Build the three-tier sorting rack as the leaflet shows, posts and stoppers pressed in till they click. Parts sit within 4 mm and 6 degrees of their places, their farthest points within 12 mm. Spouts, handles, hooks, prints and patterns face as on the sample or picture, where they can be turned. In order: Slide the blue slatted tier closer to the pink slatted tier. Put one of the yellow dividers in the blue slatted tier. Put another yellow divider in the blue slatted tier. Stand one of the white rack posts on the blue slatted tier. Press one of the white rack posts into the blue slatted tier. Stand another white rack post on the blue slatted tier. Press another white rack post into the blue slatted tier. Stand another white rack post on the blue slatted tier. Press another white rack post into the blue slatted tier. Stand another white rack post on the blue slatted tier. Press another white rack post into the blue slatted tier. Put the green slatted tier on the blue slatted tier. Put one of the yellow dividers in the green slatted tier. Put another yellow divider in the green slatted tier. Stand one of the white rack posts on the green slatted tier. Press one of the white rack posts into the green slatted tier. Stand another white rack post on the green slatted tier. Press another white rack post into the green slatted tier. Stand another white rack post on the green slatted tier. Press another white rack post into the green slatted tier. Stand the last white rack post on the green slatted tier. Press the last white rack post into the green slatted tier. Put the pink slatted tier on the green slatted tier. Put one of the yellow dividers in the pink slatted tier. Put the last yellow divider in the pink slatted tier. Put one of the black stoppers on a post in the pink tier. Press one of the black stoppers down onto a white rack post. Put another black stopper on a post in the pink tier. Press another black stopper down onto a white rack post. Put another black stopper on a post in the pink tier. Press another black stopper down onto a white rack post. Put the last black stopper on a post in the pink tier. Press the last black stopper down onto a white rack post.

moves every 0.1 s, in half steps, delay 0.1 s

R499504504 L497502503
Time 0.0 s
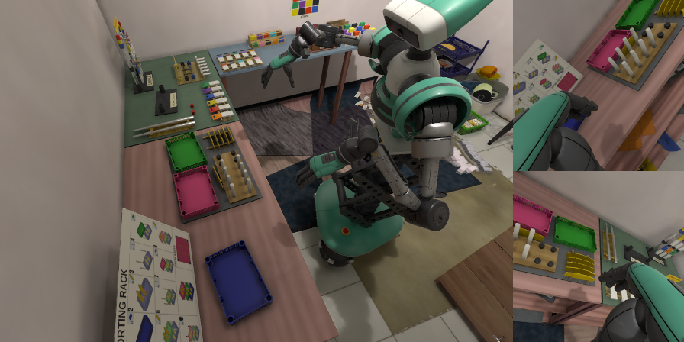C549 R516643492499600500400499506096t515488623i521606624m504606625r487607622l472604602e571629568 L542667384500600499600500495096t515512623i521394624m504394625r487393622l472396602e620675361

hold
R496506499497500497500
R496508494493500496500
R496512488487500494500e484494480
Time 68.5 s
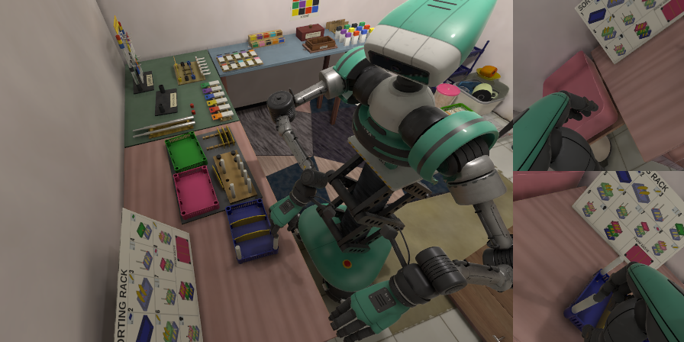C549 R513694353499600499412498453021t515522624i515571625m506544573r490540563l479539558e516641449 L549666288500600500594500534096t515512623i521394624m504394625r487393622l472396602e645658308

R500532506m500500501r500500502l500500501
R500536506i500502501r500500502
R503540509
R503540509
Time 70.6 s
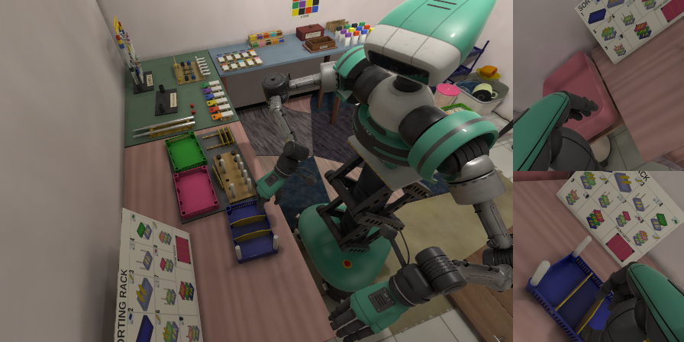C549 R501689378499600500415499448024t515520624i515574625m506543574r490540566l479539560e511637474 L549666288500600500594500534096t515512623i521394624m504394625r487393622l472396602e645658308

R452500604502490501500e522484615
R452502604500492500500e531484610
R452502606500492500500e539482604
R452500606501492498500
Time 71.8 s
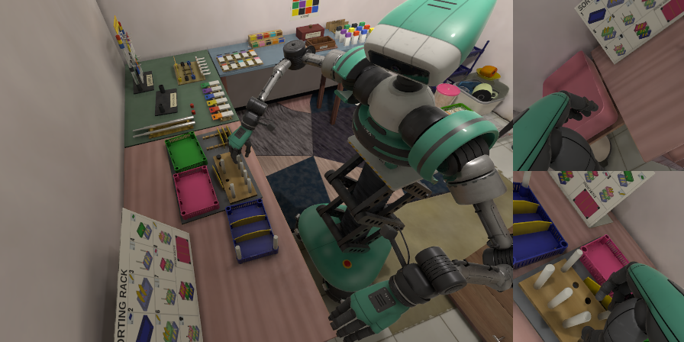C549 R475693436500600500425500434024t515520624i515574625m506543574r490540566l479539560e534629526 L549666288500600500594500534096t515512623i521394624m504394625r487393622l472396602e645658308

R500506500
hold
hold
R498510499t500502500i500498500
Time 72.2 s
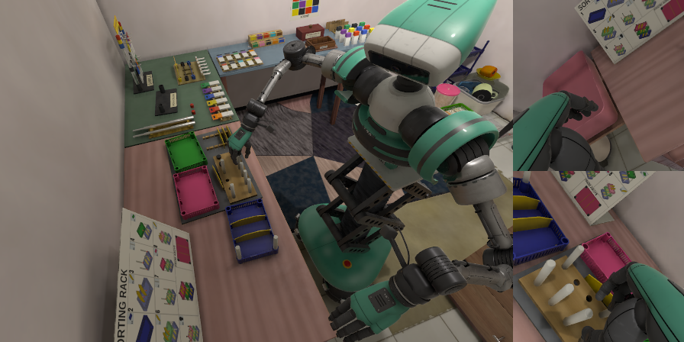C549 R475694437499600500425500434024t515520624i515574625m506543574r490540566l479539560e535629526 L549666288500600500594500534096t515512623i521394624m504394625r487393622l472396602e645658308

R498520499500498500500t500504500i500495500
R498528499t500504500
R500530500t500504500i500495500
R500526500t500504500i500495500
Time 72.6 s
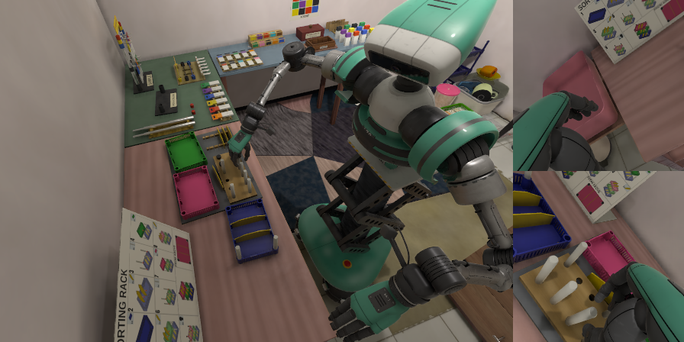C549 R475698436500600500425500434018t515523624i515570625m506543574r490540566l479539560e534630525 L549666288500600500594500534096t515512623i521394624m504394625r487393622l472396602e645658308

R500518500i500495500
R500510500t500504500i500495500
R500506500t500504500i500495500
Rt500504500i500495500
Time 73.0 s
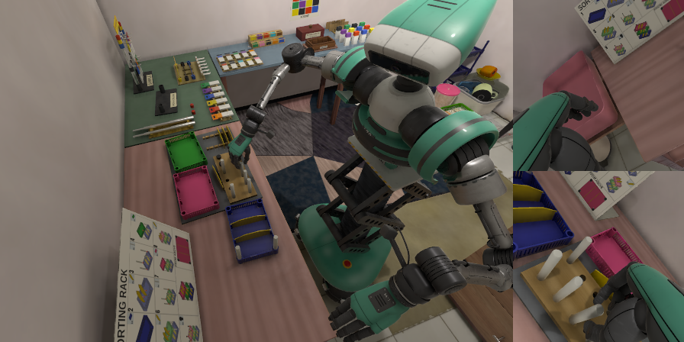C549 R475702437500600500425500434011t515528624i515564625m506543574r490540566l479539560e534632524 L549666288500600500594500534096t515512623i521394624m504394625r487393622l472396602e645658308

Rt500504500i501495500
Rt500504500i501495500
Rt500504500i501495500
R500500500t500502499i500497499
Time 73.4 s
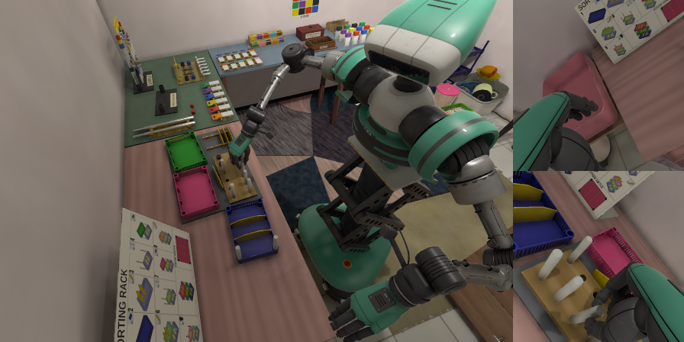C549 R475702436500600500425500434005t515531625i516559626m506543574r490540566l479539560e534632524 L549666288500600500594500534096t515512623i521394624m504394625r487393622l472396602e645658308

Rt500506498i501493497m500500498r500500498l500500498
Rt500510497i501490496m500500497r500500497l501500497
Rt501510497i501491497m500500497
R500496500t501510497m500500497r500500497l501501497
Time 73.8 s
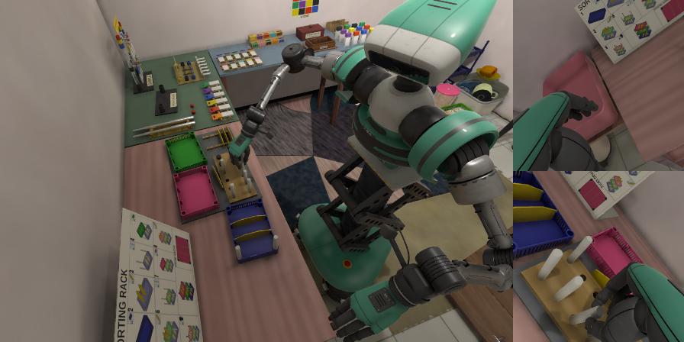C549 R475702436499600500425500434004t515532624i516557625m506544572r490540564l479539557e534632524 L549666288500600500594500534096t515512623i521394624m504394625r487393622l472396602e645658308

R500486500m500500497r500500497e499488502
R500472500m500500497l500500498
R500446500i502490497m500500497r500500497l500500498
R500420500499500497500
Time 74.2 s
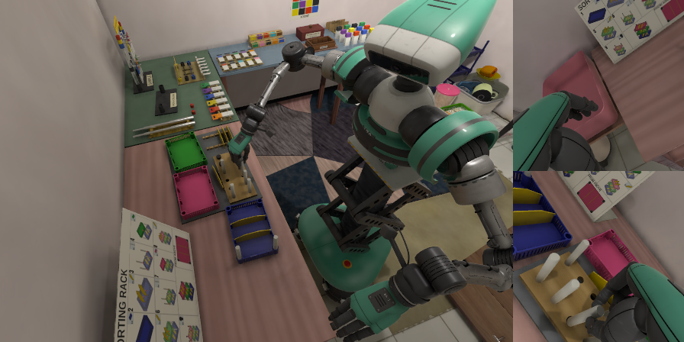C549 R475697436499600500425500434003t515532624i516558625m506544568r491540560l479540554e534629525 L549666288500600500594500534096t515512623i521394624m504394625r487393622l472396602e645658308

R499398497m500500497r500501497l500501498
R498394489500502500500
R491412459500506500500m500500497l500501498
R483438427501508498500r499501499
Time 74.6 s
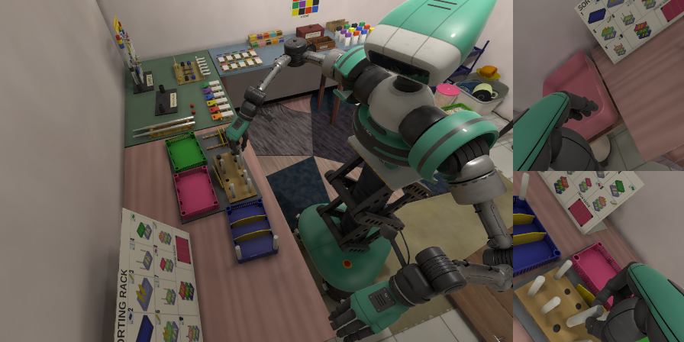C549 R474678435500600500424499435003t515532624i516558626m506544565r491541557l479540552e534626526 L549666288500600500594500534096t515512623i521394624m504394625r487393622l472396602e645658308

R474466403501510498500e431496422
R471486393500514500500m500501499r499501499l500501499e431496409
R471504391499514502500
R474520396499514502500
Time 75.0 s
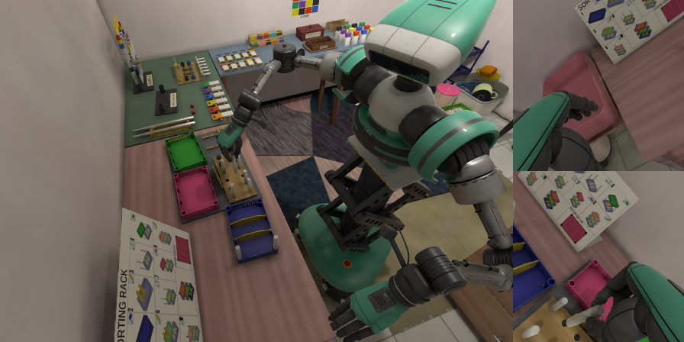C549 R469672415501600500419501441004t515532624i516558626m506545563r490542556l478542551e522625512 L549666288500600500594500534096t515512623i521394624m504394625r487393622l472396602e645658308

R475544405499512502500
R478564415499510502500
R481576430500508500500
R486574449500506500500e488528441
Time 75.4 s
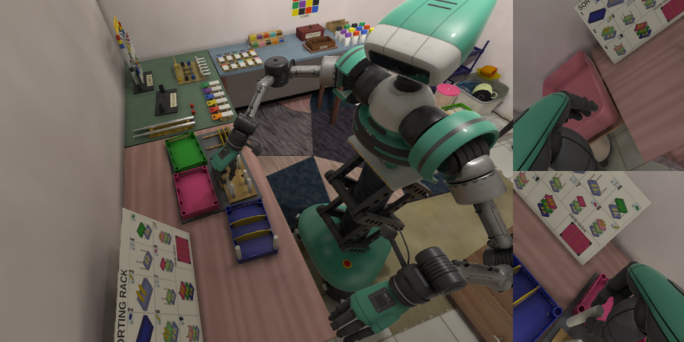C549 R464682396501600500415501447004t515532624i516558626m506545563r490542556l478542551e513629492 L549666288500600500594500534096t515512623i521394624m504394625r487393622l472396602e645658308

R492562472499504502500e495520465
R498542489
R500520500t502509498r500501500
hold
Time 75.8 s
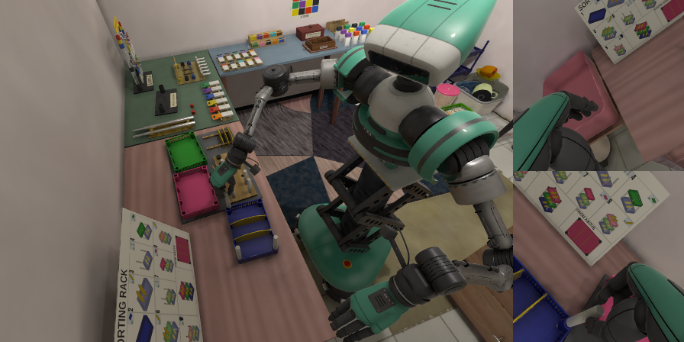C549 R463693390500600500414500449004t515532624i516558626m506545563r490542556l478542551e512633484 L549666288500600500594500534096t515512623i521394624m504394625r487393622l472396602e645658308

R499500502
hold
hold
R497504501501500503500
R497508503
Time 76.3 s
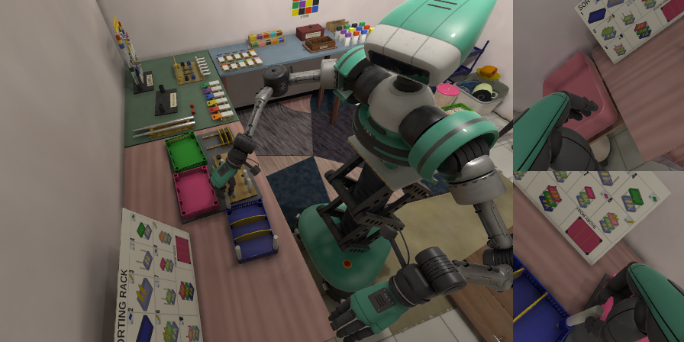C549 R462693391500600500414500449004t516532624i517558626m506545563r490543556l478542551e512634484 L549666288500600500594500534096t515512623i521394624m504394625r487393622l472396602e645658308

R497510501
R497508501
R497506501
R497506501
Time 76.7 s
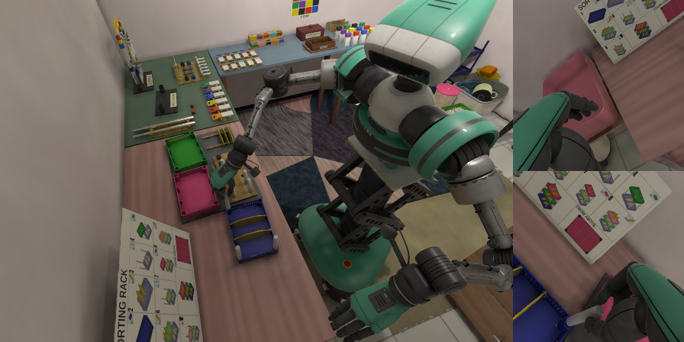C549 R462695391499600500414499449004t516532624i517558626m506545563r490543556l478542551e512635483 L549666288500600500594500534096t515512623i521394624m504394625r487393622l472396602e645658308

R497506501
R499508502
R499510502
R499512502
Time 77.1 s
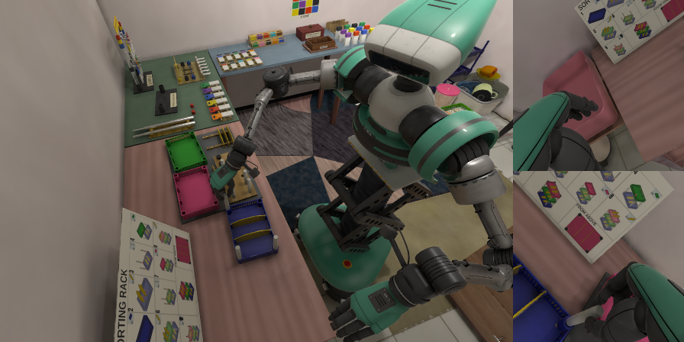C549 R461697391499600500414499449004t516532624i517558626m506545563r490543556l478542551e512636483 L549666288500600500594500534096t515512623i521394624m504394625r487393622l472396602e645658308

R500508500
hold
hold
hold
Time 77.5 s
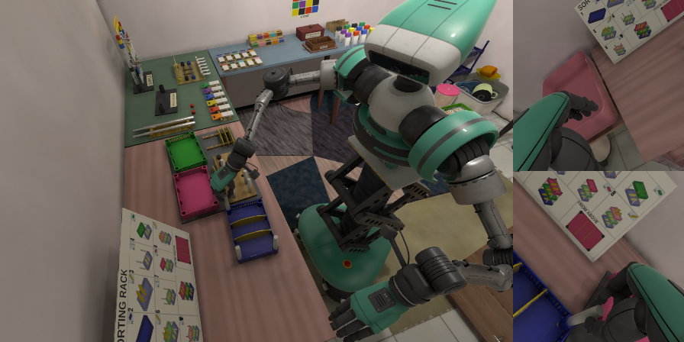C549 R461698391499600500414499449004t516532624i517558626m506545563r490543556l478542551e512636483 L549666288500600500594500534096t515512623i521394624m504394625r487393622l472396602e645658308

R500500500t501505499i500495499
R500502500t500501500i500499500
R500500500t500499500i500501500
R500494500t500498500i500501500
R500482500t500498500i500502500
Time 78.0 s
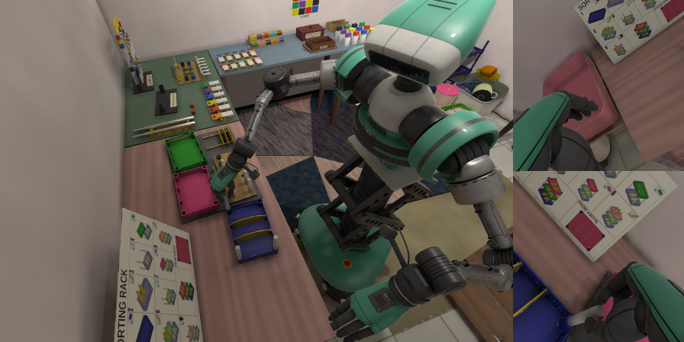C549 R461698391499600500414499449006t516531625i516559626m506545563r490543556l478542551e512636483 L549666288500600500594500534096t515512623i521394624m504394625r487393622l472396602e645658308

R502474501t500497500i500503500
R509470505501500498500t500492500i500510500m500498503r500499502l500499503
R518472510t500492500i499511500m500498505r500498506
R528484516t500495500i499508499m500499508r500499505l501498506
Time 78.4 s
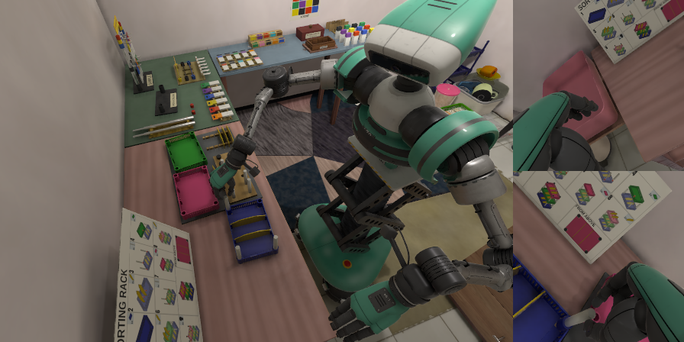C549 R462694391499600501414500449012t516527625i516563626m506544564r490542557l478542551e512635484 L549666288500600500594500534096t515512623i521394624m504394625r487393622l472396602e645658308

R532498517l500499503
R525510513m500501505r500500502
R513518506m500500502r500500502l500500502
R506520502m500500502r500500502
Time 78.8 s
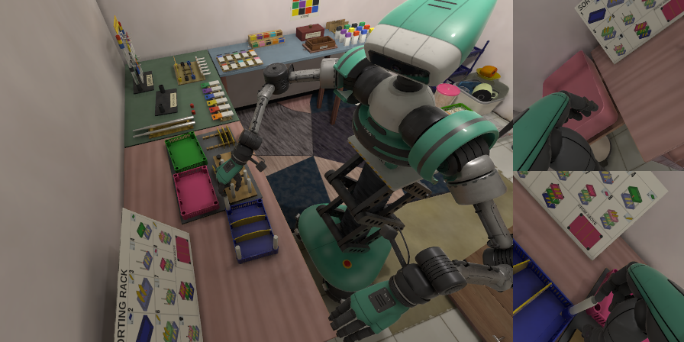C549 R468693395500600501414500449021t516522624i515571625m506543572r490541562l478540556e513635489 L549666288500600500594500534096t515512623i521394624m504394625r487393622l472396602e645658308

R503520503r500500502e500500500
R503524505i499502501r500500502l501500502
R502530507
R502536507r500499501
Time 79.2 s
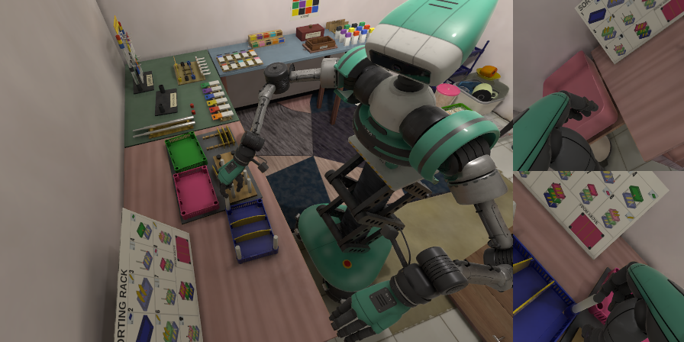C549 R468694394498600499414498449020t516522624i515569624m506543574r490541565l478540558e513634489 L550666288500600500594500534096t515512623i521394624m504394625r487393622l472396602e645658308

R504538508t499500500i500502501l500499501
R504540508
hold
Ri500502502
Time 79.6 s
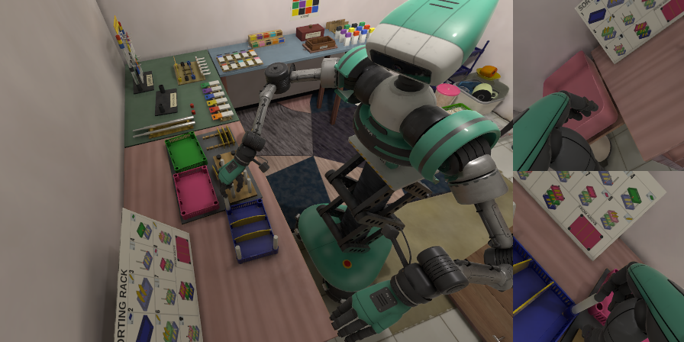C549 R468694395497600498414496449021t515522624i514571625m506543574r490540566l478539560e513635490 L550666288500600500594500534096t515512623i521394624m504394625r487393622l472396602e645658308

hold
R504538508t500498500i501505502
R503530505
R499522504i501506501
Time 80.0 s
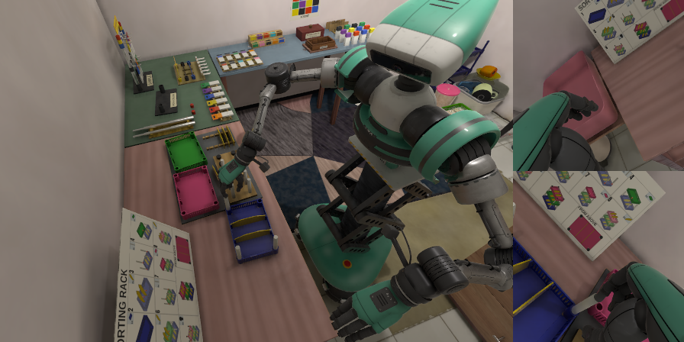C549 R468694395496600498414496449022t515521624i515572626m506543574r490540566l478539560e513635490 L550666288500600500594500534096t515512623i521394624m504394625r487393622l472396602e645658308

R496510501
R496500499504500493500
R498490499
R497480503
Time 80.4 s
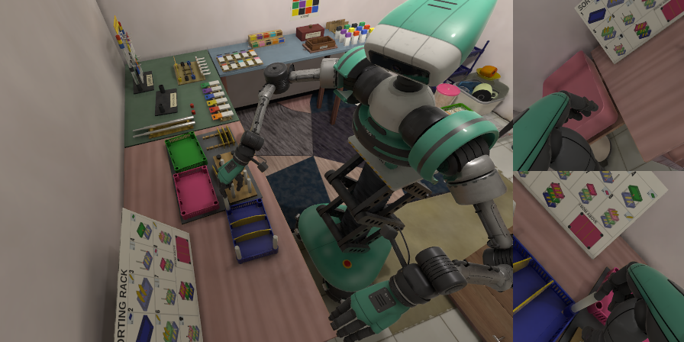C549 R468694395499600500414499449024t515520624i515575626m506543574r490540566l478539560e513634490 L549666288500600500594500534096t515512623i521394624m504394625r487393622l472396602e645658308

R491474527i500499499
R485478556i499497499
R477488581500498500500e519484563
R472498596e526486572
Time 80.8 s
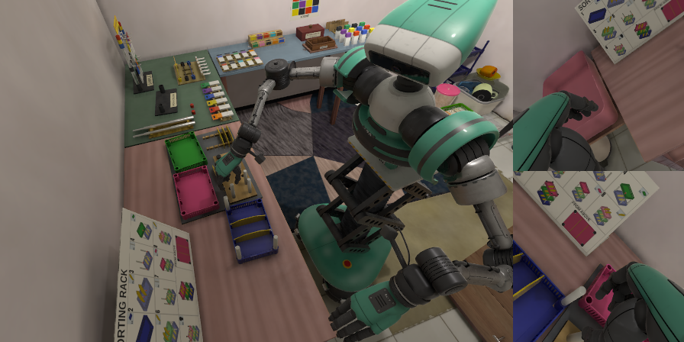C549 R466689402500600500414500449025t515520624i515575626m506543574r490540566l478539560e514633494 L549666287500600500594500534096t515512623i521394624m504394625r487393622l472396602e645658308

R470504602500496500500i500499500e533490572
R470504602e535490567
R471504600
R473506599500498500500
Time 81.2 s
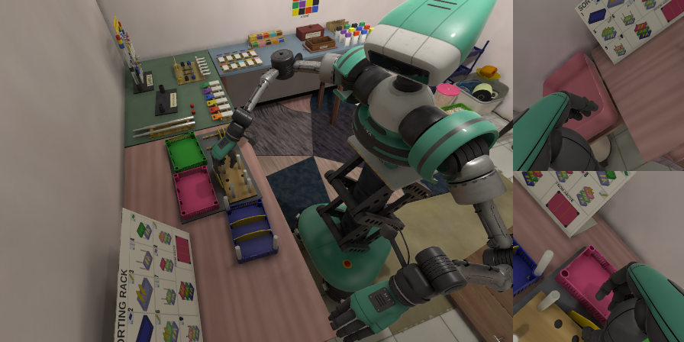C549 R459690423499600500415500447024t515520624i515574625m506543574r490540566l478539560e520630509 L549666288500600500594500534096t515512623i521394624m504394625r487393622l472396602e645658308

R474510590
R478514577500498500500
R486518548
R495522521
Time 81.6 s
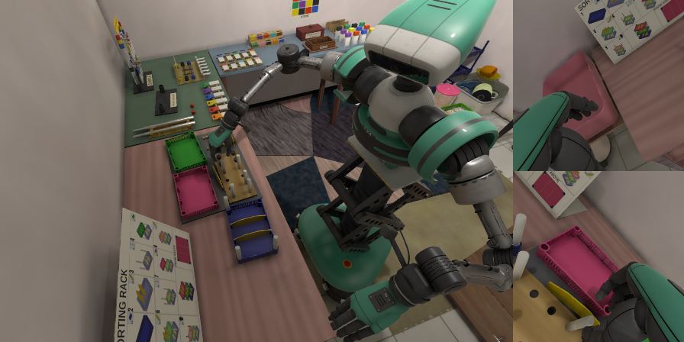C549 R455692440499600500416499446024t515520624i515574625m506543574r490540566l478539560e527629518 L549666288500600500594500534096t515512623i521394624m504394625r487393622l472396602e645658308

R499516504
hold
hold
hold
R500508500t500505500i500494500
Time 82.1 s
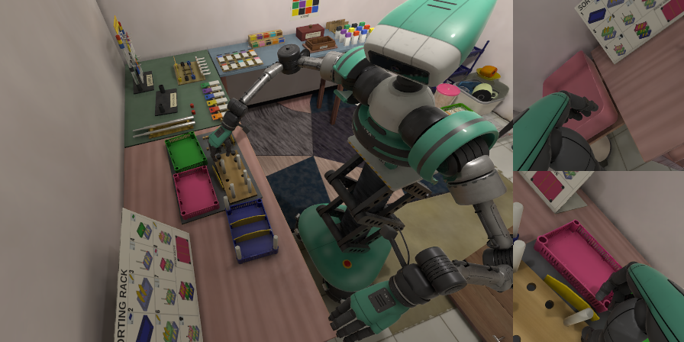C549 R454695441500600500416500446024t515520624i515574625m506543574r490540566l478539560e528630519 L549666288500600500594500534096t515512623i521394624m504394625r487393622l472396602e645658308

R499518497501498498500
R499526497t500505500i500494500
R500528500t500505500i500494500
R499524502t500505500i500494500
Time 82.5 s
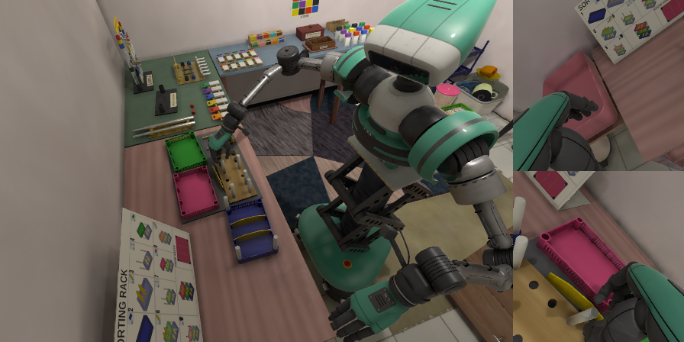C549 R454699441501600500416501445016t515525625i515568626m506543574r490540566l478539560e527631518 L549666288500600500594500534096t515512623i521394624m504394625r487393622l472396602e645658308

R500516500t500505500i500494500
R500510500t500505500i501494500
Rt500505500i501494500
R500502500t500505500i501494500
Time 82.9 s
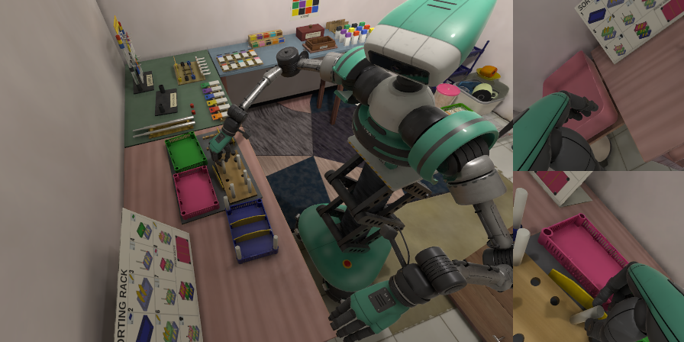C549 R454702441500600500416501446006t515531625i516560626m506543574r490540566l478539560e527632518 L549666288500600500594500534096t515512623i521394624m504394625r487393622l472396602e645658308

Rt500501499i500498499
Rt501505498i501494498l501501499
Rt501510497i501490496m500500497r500500497l501500497
Rt501511497l501500497
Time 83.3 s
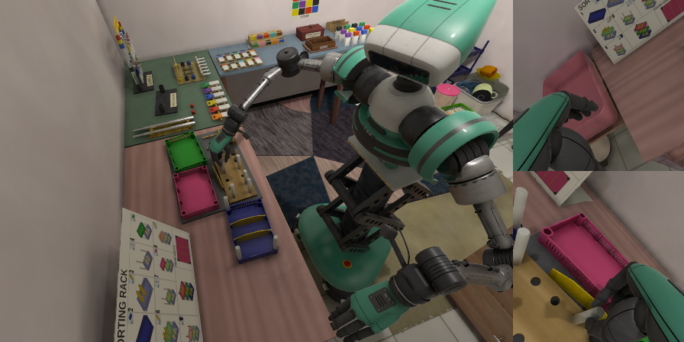C549 R454702441500600500416501446004t515532624i516558626m506543574r490540566l479539559e527632518 L549666288500600500594500534096t515512623i521394624m504394625r487393622l472396602e645658308

R500500500i502490497m500500497r500500497l501500497
Rm500500497r500500497l501500497
Rm500500497
R502498501m500500497r500500497l500500498
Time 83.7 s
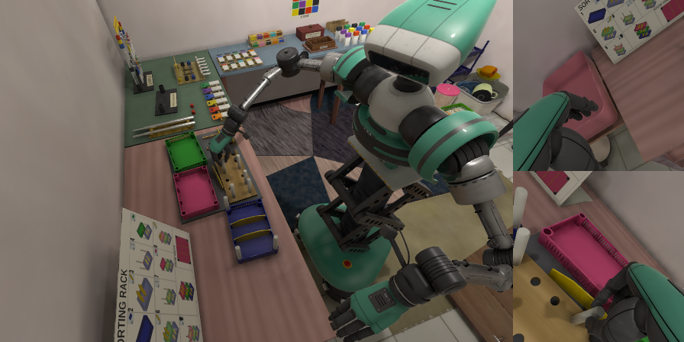C549 R454702441500600500416500446003t515532624i516558626m507544569r490540561l479539555e527632518 L549666288500600500594500534096t515512623i521394624m504394625r487393622l472396602e645658308

R502488501
R503474499m500500497r500501497l500501498
R511450487
R523432474m500500497r500501498l500501498e501476504
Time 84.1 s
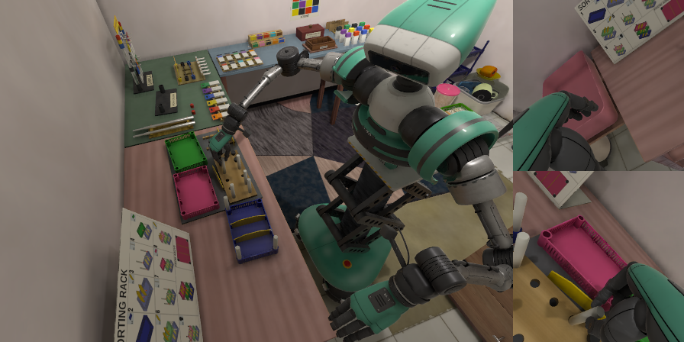C549 R454699441500600500416500446003t515532624i517558626m507544566r490540558l479540553e527632518 L549666288500600500594500534096t515512623i521394624m504394625r487393622l472396602e645658308

R539422460500502500500
R549420449
R556422441500502500500m500501499r500501499l500501499
R557426437
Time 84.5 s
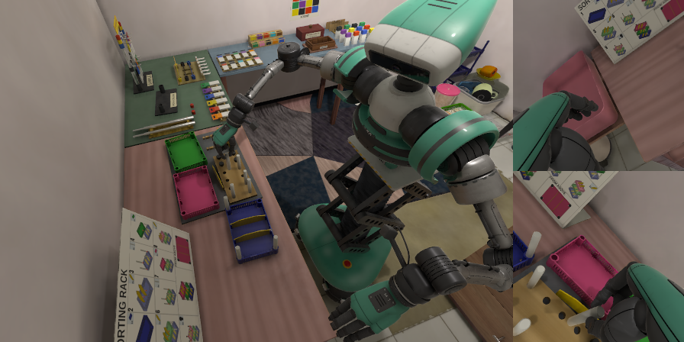C549 R463683432500600500416500446003t515532624i517558626m507544564r490541557l479540552e527627519 L549666288500600500594500534096t515512623i521394624m504394625r487393622l472396602e645658308

R563442433501502498500
R569462426501502498500t502510497m500501499r499502499e472488463
R573490421e470494458
R572516423500502500500
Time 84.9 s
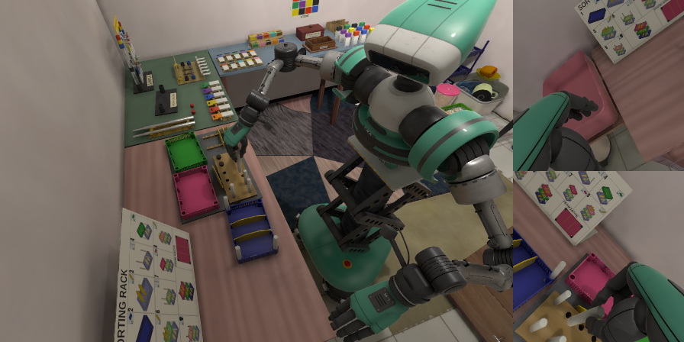C549 R476672418500600500415500448004t515533624i517558626m507545563r490543556l478541551e523625514 L549666288500600500594500534096t515512623i521394624m504394625r487393622l472396602e645658308

R569544428
R561564438501502498500
R549574449
R538572462500502500500
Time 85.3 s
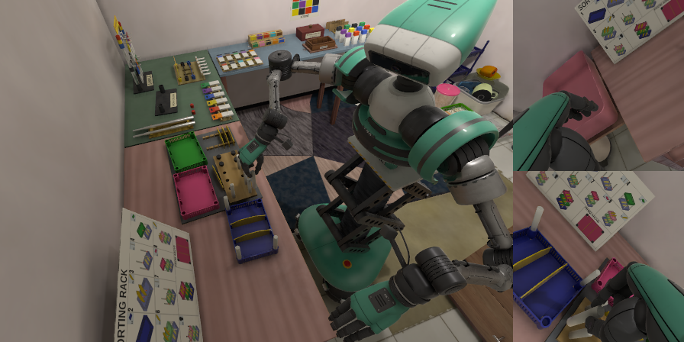C549 R489682404501600501414501449004t515533624i517558626m507546562r490543556l478541551e517628503 L549666288500600500594500534096t515512623i521394624m504394625r487393622l472396602e645658308

R522556478e493522477
R509538492e497510491
R500518500
hold
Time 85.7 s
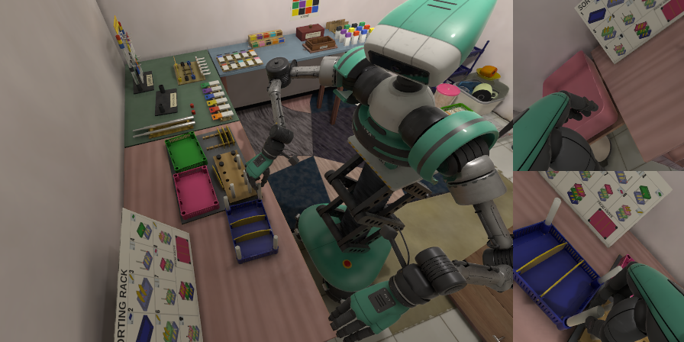C549 R493693400500600501414501450004t515533624i517558626m507546562r490543556l478541551e515633498 L549666288500600500594500534096t515512623i521394624m504394625r487393622l472396602e645658308

hold
hold
R501504498499500502500
R501510498
R500512500
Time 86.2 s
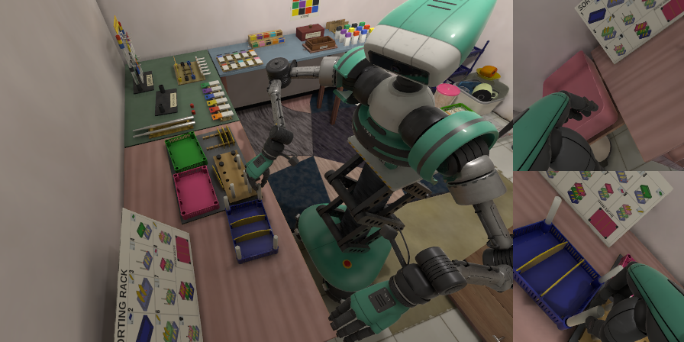C549 R493693400500600501414500450004t515533624i517558626m507546562r490543556l478541551e516634498 L549666288500600500594500534096t515512623i521394624m504394625r487393622l472396602e645658308

R497508501
R497506501
R497506501
R497506501
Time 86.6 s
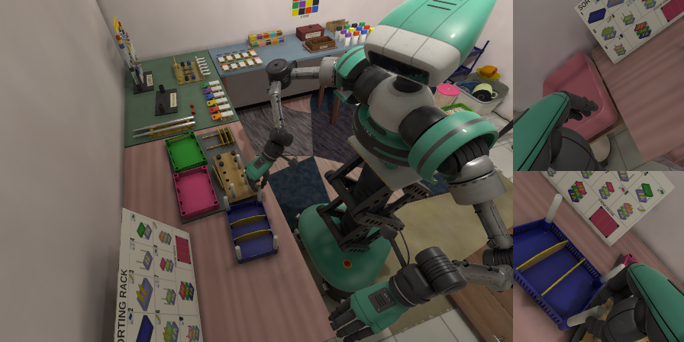C549 R493695400500600500414500450004t515533624i517558626m507546562r490543556l478541551e516635497 L549666288500600500594500534096t515512623i521394624m504394625r487393622l472396602e645658308

R497506501
R500510500
R500512500
R500510500
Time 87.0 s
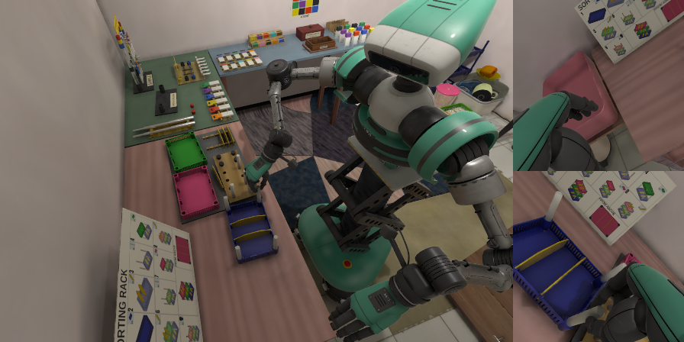C549 R492697400500600500414500450004t515533624i517558626m507546562r490543556l478541551e516636497 L549666288500600500594500534096t515512623i521394624m504394625r487393622l472396602e645658308

hold
hold
hold
Rt501505499i500495498
R500500500t500499500i500499500
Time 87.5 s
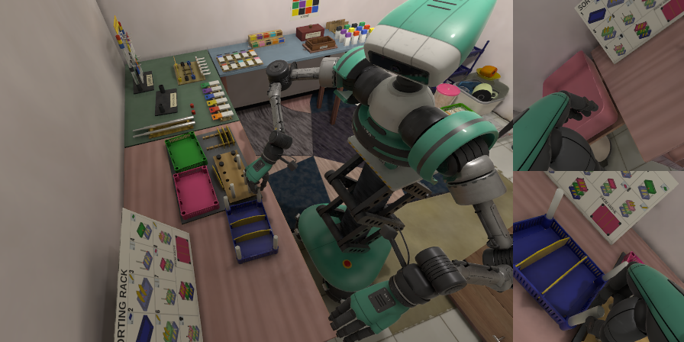C549 R492698400500600500414500450004t515533624i517558626m507546562r490543556l478541551e516636497 L549666288500600500594500534096t515512623i521394624m504394625r487393622l472396602e645658308

Ri500501500
R500494500t500499500i500502500
R500484500t500498500i500502500
R502474501t500497500i500503500
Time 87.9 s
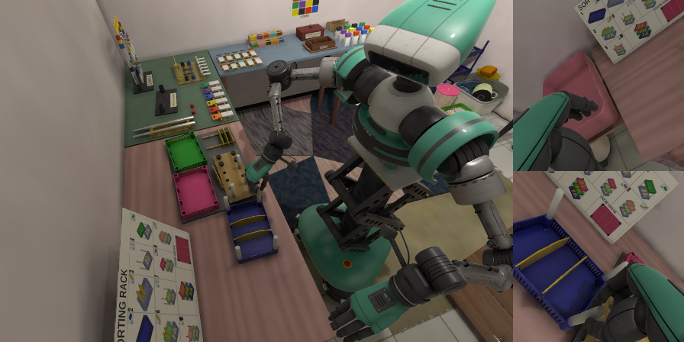C549 R492698400500600500414500450007t515531624i516560626m507546562r490543556l478541551e516636497 L549666288500600500594500534096t515512623i521394624m504394625r487393622l472396602e645658308

R509470505t500492500i499509500m500499504r500498504l500500502
R518472510498500499500t500491500i499511500m500500505r500499503l500499503
R526482517t500495500m500499504r500498507l501498506
R531496521t500498500m500499507r500500504l500499503
